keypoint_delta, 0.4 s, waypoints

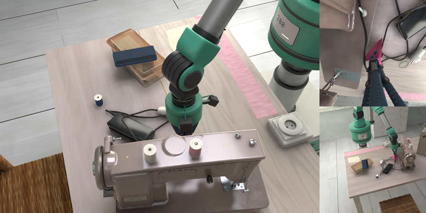R 70 867 485, 7 99 -14, -88 13 47, 4. Camera 965, -1 81 59, 100 1 0

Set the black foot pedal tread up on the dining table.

R491470510530476449541484444
